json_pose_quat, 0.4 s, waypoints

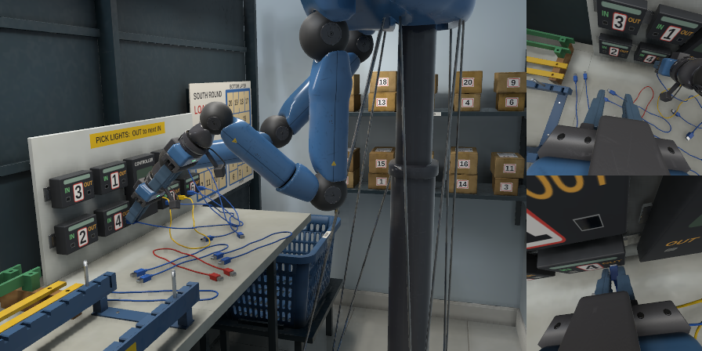R 660 155 105, 63 0 -77, 0 -100 0, 15. L 454 337 250, 71 0 -71, -1 -100 0, 34. Base. Camera -188 1411 495, 33 -93 -19, -94 -33 -3
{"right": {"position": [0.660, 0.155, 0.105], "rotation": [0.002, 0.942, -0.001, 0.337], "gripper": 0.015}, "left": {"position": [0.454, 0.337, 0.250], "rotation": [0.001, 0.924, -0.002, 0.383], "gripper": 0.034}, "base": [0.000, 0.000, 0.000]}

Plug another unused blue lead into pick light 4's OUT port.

{"right": {"position": [0.664, 0.156, 0.105], "rotation": [-0.001, 0.940, -0.002, 0.341], "gripper": 0.000}, "left": {"position": [0.458, 0.338, 0.248], "rotation": [0.002, 0.925, -0.002, 0.381]}}
